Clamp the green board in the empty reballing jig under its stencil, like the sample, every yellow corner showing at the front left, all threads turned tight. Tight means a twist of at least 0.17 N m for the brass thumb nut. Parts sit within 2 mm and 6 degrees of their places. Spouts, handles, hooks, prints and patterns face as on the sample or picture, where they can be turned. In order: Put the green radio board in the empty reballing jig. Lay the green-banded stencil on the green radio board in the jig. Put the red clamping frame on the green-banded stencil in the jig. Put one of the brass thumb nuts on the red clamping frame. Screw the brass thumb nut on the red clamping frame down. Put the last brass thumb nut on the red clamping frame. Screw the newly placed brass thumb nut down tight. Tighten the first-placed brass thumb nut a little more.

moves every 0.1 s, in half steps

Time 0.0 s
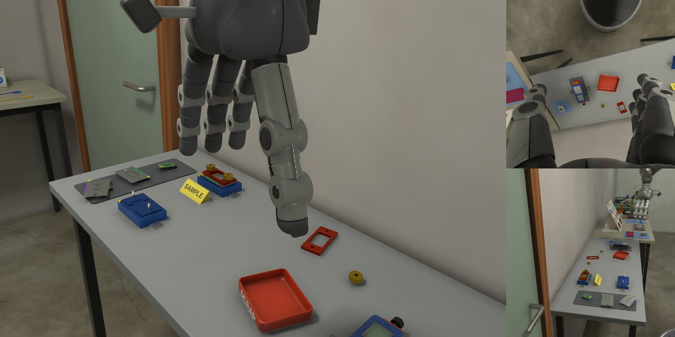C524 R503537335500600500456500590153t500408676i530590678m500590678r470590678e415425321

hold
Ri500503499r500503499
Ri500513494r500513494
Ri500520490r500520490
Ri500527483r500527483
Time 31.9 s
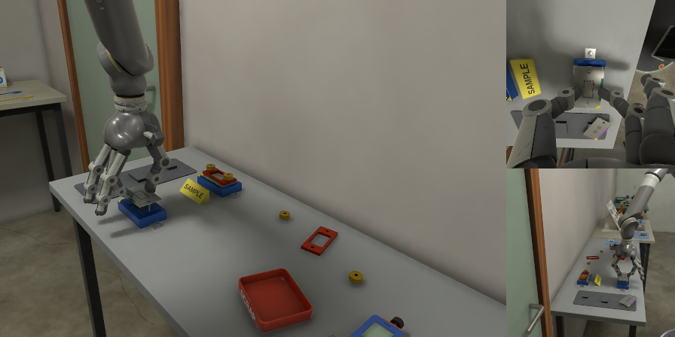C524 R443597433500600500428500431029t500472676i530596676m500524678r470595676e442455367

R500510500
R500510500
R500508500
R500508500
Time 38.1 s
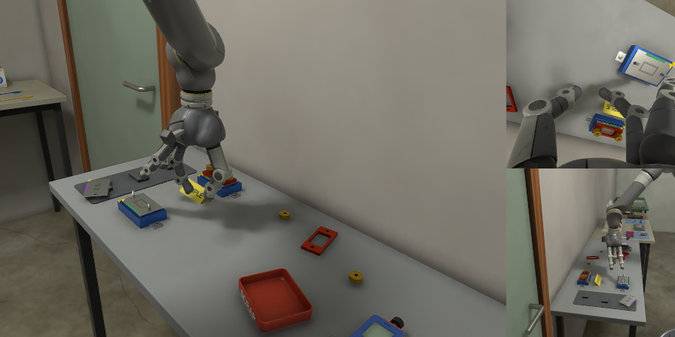C524 R479592427500600500417500556031t500472676i530622659m500525678r470624658e445455363

R561500486500600500500r500502498
R559500487501600499500
R559500487500600497500
R558500489499598499500
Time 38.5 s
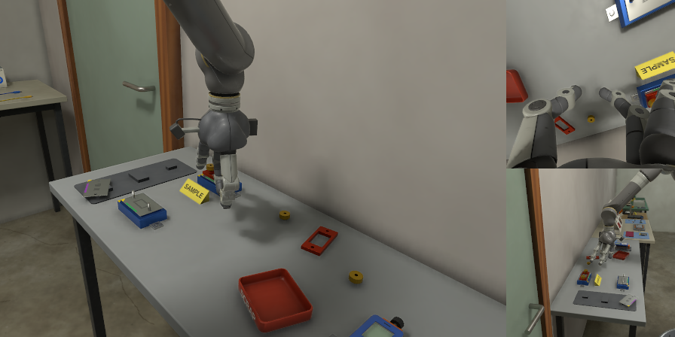C524 R490592424500600500472500596031t500472676i530622659m500526678r470625657e445457366

R558500489500598500500
R559500487500600500500
R559500487500600500500
R559500487500598497500
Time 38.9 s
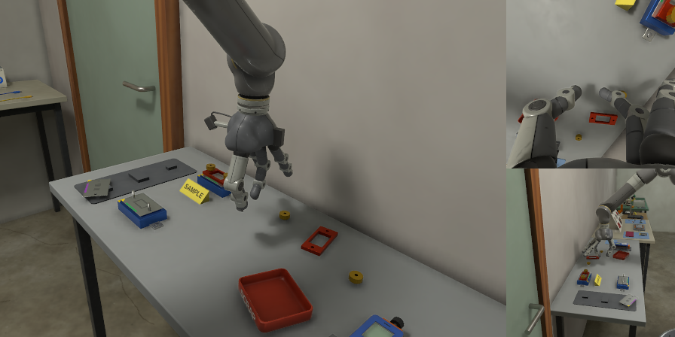C524 R504592421499600500547501588031t500472676i530622659m500526678r470625657e446462370

R559500487500598497500
R562498487500600500500
R566500486500600500500
R568502487501598499500
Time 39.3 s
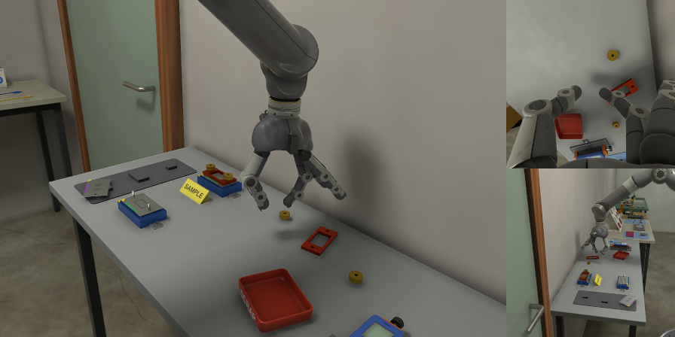C524 R519592418499600500598501520031t500472676i530622659m500526678r470625657e448469374

R572500486501598499500
R579502484499596499500
R583514483499584499500
R577528486501566499500
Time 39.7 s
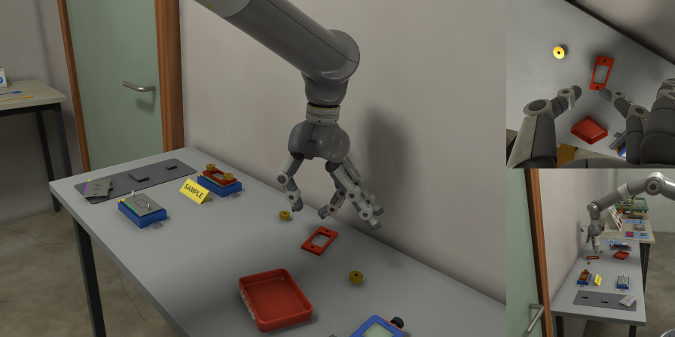C524 R537594415499600499589500453031t500472676i530622659m500526678r470625657e454483377

R552538489501536499500
R522542494501512499500
R506526500
hold
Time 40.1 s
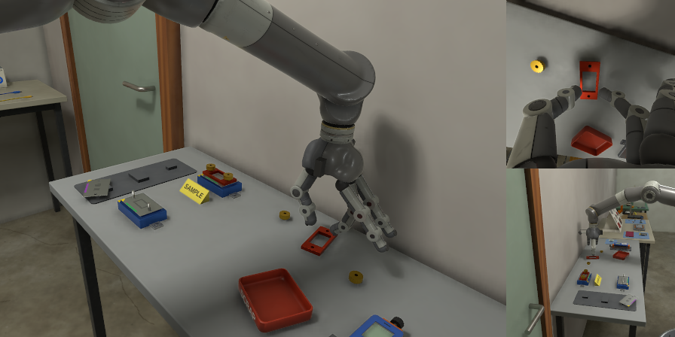C524 R542600414499600500583501444031t500472676i530622659m500526678r470625657e459495376

R500498500
hold
R500504500
R500516503
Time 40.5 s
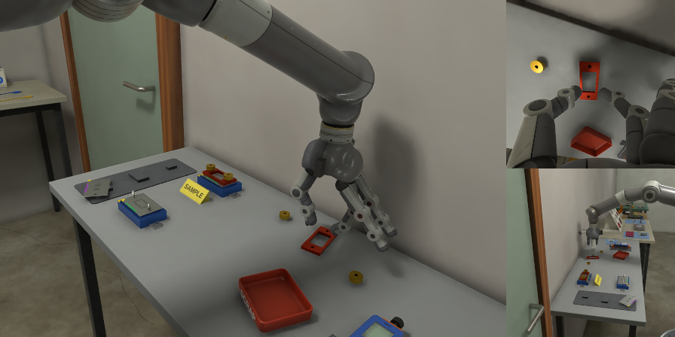C524 R542601414500600500583500444031t500472676i530622659m500526678r470625657e459494376

R500530503499498499500
R500532503
R501526501
R501514499
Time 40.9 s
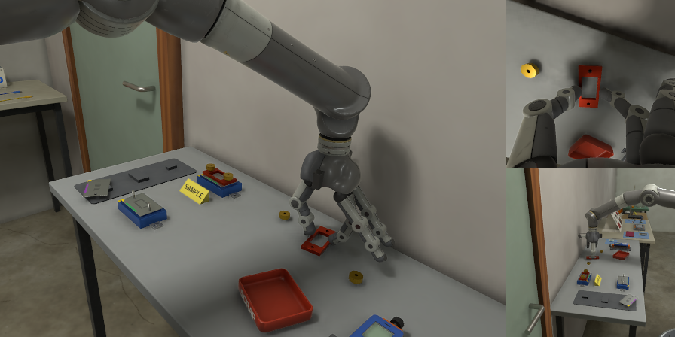C524 R542607414500600499584500445031t500472676i530622659m500526678r470625657e459499377

hold
hold
hold
Rt500505500i500503497m500496500
hold
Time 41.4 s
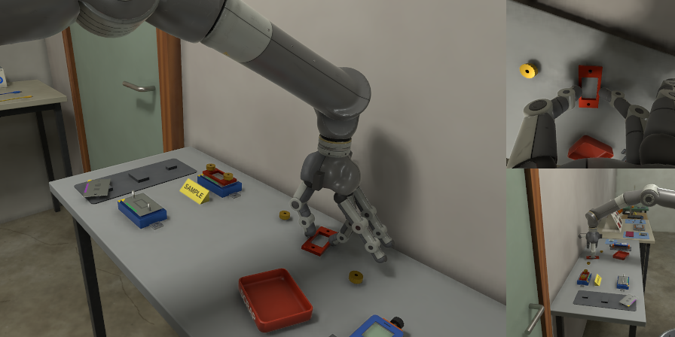C524 R542607414500600500584500445027t500474676i530622660m500524678r470625657e460499377

Rt500505500m500496500
Rt500506500i500503497m500495500
Rt500506500
Rt500506500m500495500
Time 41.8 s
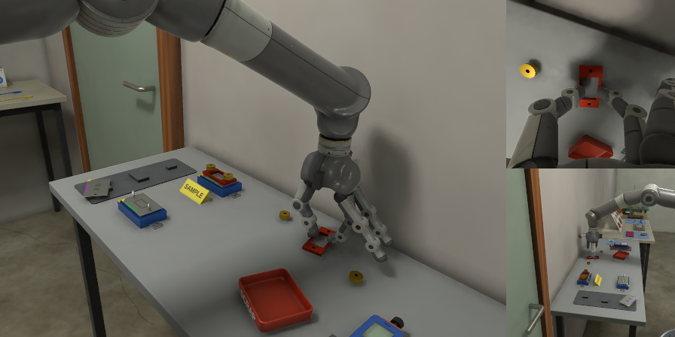C524 R542607414500600500584499445019t500479676i530621660m500522679r470625657e459499377

Rt500506500m500500499
Rt500501499m500498499
Rt500504498i500503497m500493498r500498502
Rt500506497i500499500m500488496r500493506
Rt500508497i500495504m500486495r500493506
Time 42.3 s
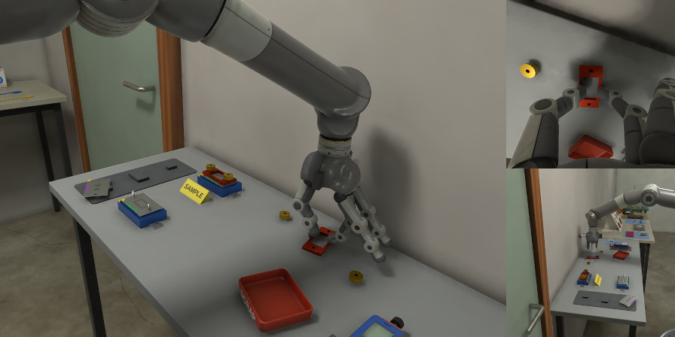C524 R542607414500600500584500445018t500480676i530617663m500522678r470621660e459499376

Ri500494505r500492506
R499500501i500495504r500492506
R500496500i500496503r500492506
R500490500r500492505
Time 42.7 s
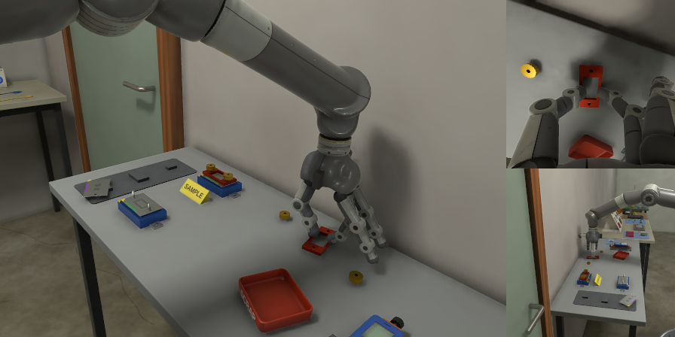C524 R542607414500600500584500445018t500480676i530611668m500522678r470612667e459499377

R500480500i500497502r500492505
R500470500r500492505
R500460500r500492505
R500466500i500499500r500493504
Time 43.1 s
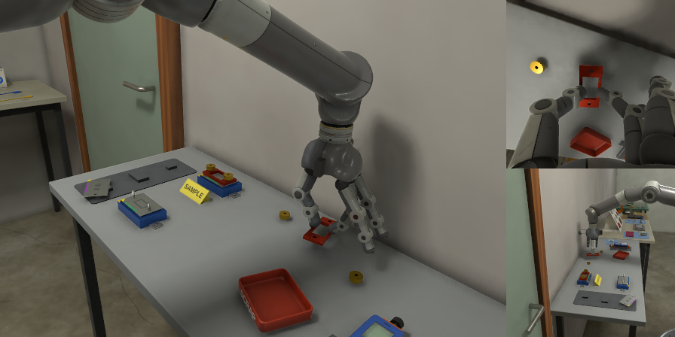C524 R542601414500600500584499445018t500480676i530608670m500522678r470603673e458495376

R500482500
Ri500497501
Ri500494503r500498501
Ri500493504
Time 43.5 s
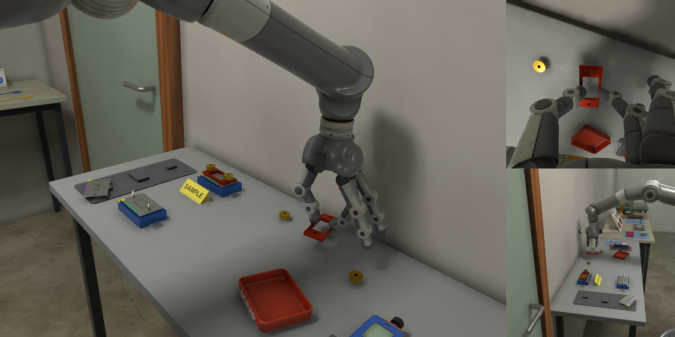C524 R542599415500600500584500445018t500480676i530604672m500522678r470599675e458493376

R497490500i500493504
R493472502
R473462505500494500500
R442466511500484500500
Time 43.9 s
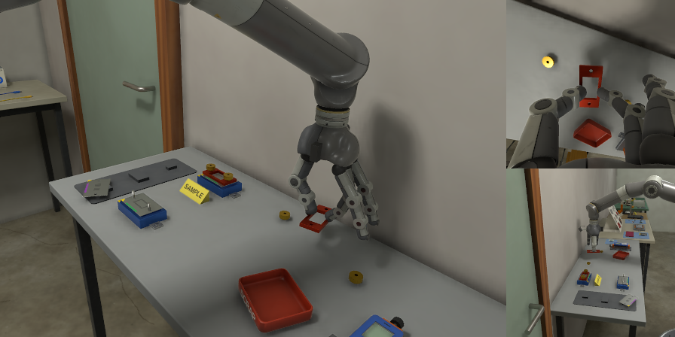C524 R538593415500600500585500448018t500480676i530598675m500522678r470598675e456488377

R413478519500474500500
R396488522499462501500
R390496522499454501500
R389500524499450501500
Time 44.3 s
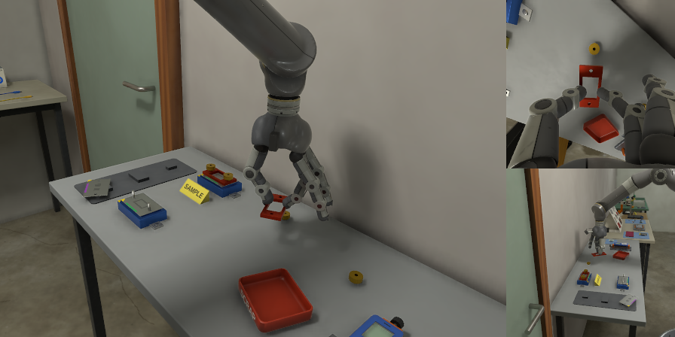C524 R515591420501600500597499476018t500480676i530598675m500522678r470598675e444469379

R387500522499448501500
R387498522500444503500
R387498522500442503500
R390500522499444501500
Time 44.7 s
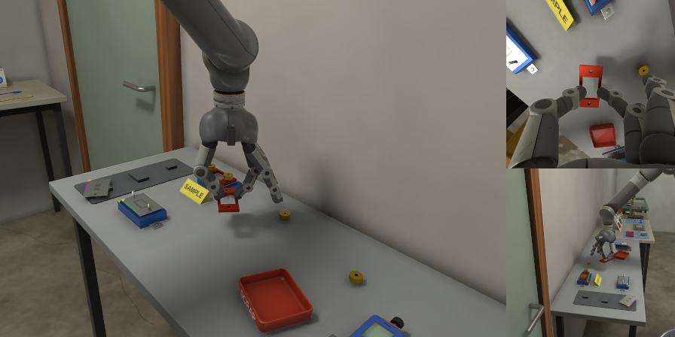C524 R490591425500600500598500520018t500480676i530598675m500522678r470598675e434457378

R390500522499446501500
R389500524499448501500
R390500522499452501500
R389498524499456501500
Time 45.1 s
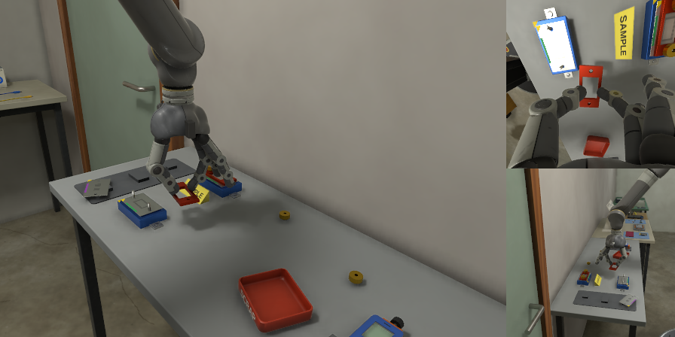C524 R465591430500600500583500556018t500480676i530598675m500522678r470598675e424450378

R393500522501464501500
R406504518501476501500
R428510514499486501500
R455520509
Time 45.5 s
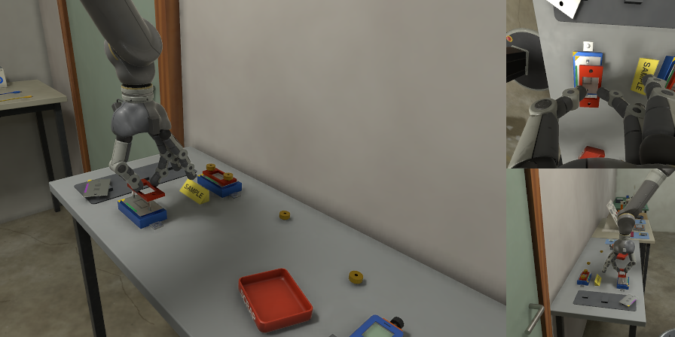C524 R446592434500600500572500569018t500480676i530598675m500522678r470598675e416447380

R476520505
hold
R499500499
hold
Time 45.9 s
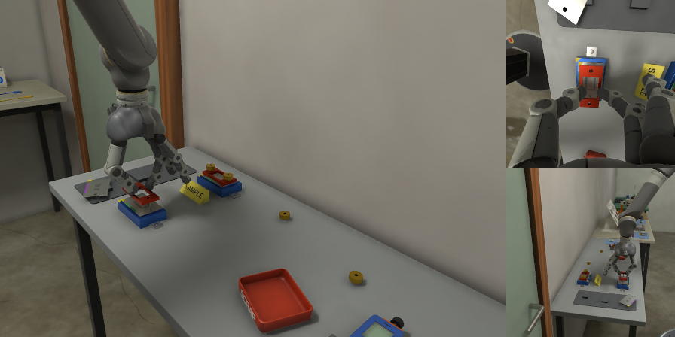C524 R444594435500600500573500569018t500480676i530598675m500522678r470598675e415448381

hold
hold
R500504500
R500506500
R500508500
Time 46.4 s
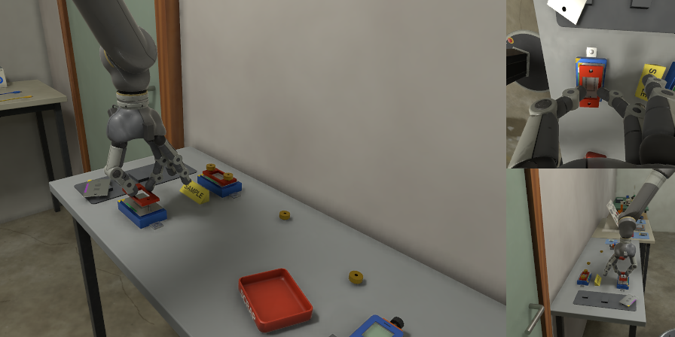C524 R444595435500600500573500569018t500480676i530598675m500522678r470598675e415448382

R500508500
R499510499
R499510499
R500510500
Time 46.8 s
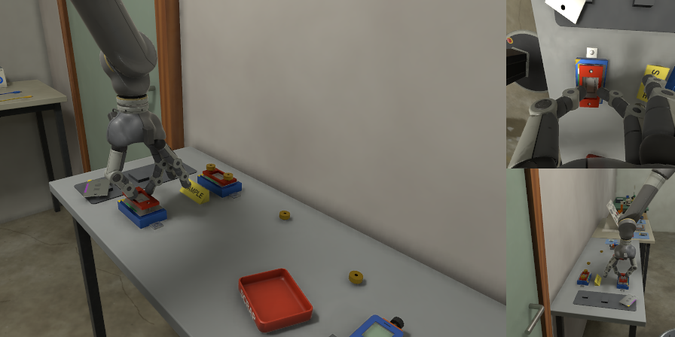C524 R444598435500600500573500569018t500480676i530598675m500522678r470598675e416449383

R501508499
R501508499
R500508500
R500508500
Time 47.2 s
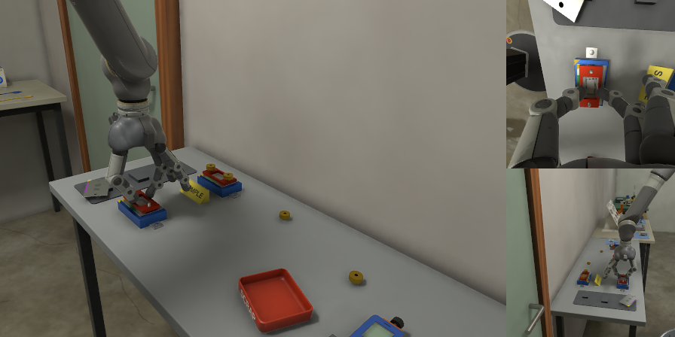C524 R444600435500600500573500569018t500480676i530598675m500522678r470598675e416451384

R500506500
hold
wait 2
Rt500504498i500506496m500490497r500506496
Rt500498499i500518488m500498499r500518488
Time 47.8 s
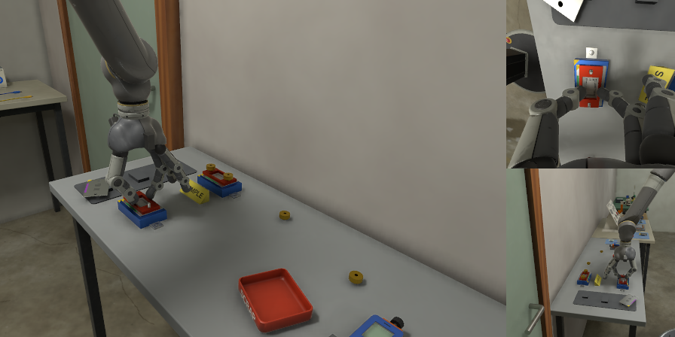C524 R444600435500600500573500569018t500480676i530599675m500522678r470599675e417451384

Rt500493500i500520487m500503500r500520487
Rt500493500i500519487m500504500r500519487
Ri500512491m500504500r500512491
hold
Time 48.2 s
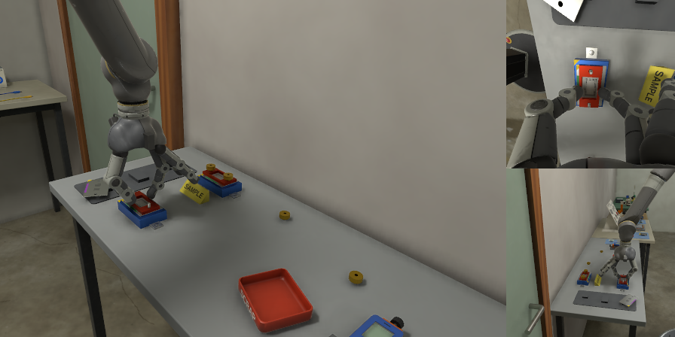C524 R444600435500600500573500569027t500474676i530622660m500524678r470622659e417451384

Ri500503497
hold
R500496500r500501499
R500490500
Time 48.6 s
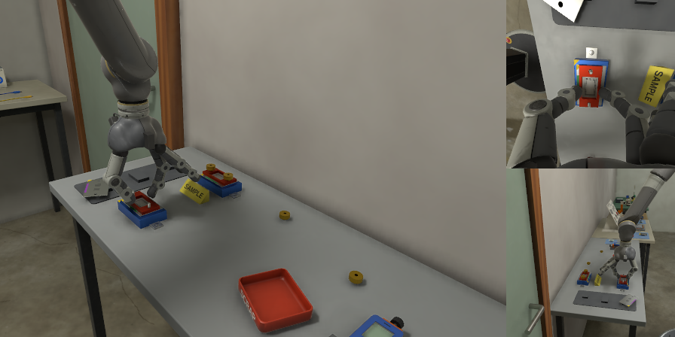C524 R444600435500600500573500569029t500473676i530625657m500525678r470624657e417451384

R500478500
R500468500
R499464499
R499468499
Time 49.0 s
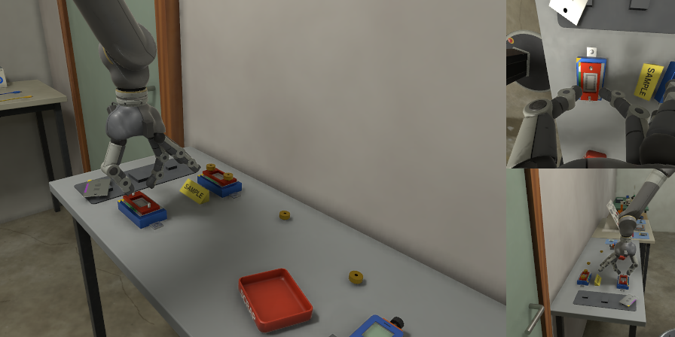C524 R444594434500600500573500569029t500473676i530625657m500525678r470625657e415447381

R500480500
hold
hold
hold
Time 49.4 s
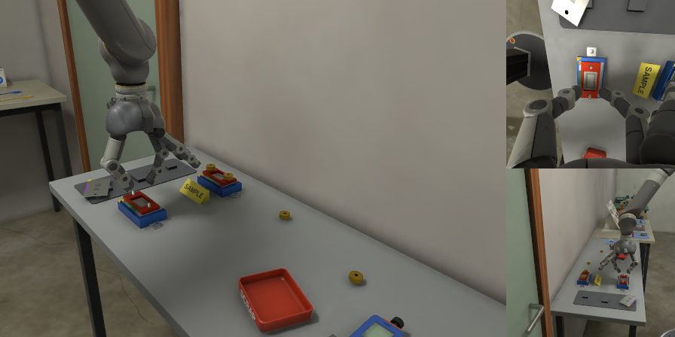C524 R444591435500600500573500569029t500473676i530625657m500525678r470625657e414446380

R523500500500492500500t500498500m500502500
R547500500500484500500
R574500501500474500500t500498500m500502500
R595500502500462500500
